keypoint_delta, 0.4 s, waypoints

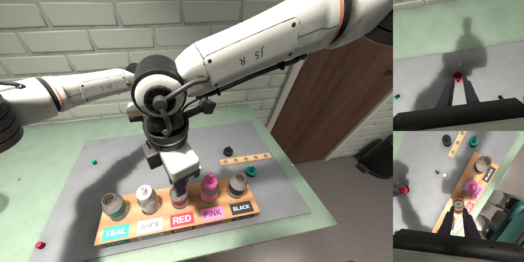R -47 350 176, 0 100 0, 51 0 -86, 25. L -157 440 410, 0 100 0, 98 0 17, 26. Base. Camera 489, 0 69 72, 100 0 0

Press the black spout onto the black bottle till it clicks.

R500500500 L500515500500501500500501500 B500500500
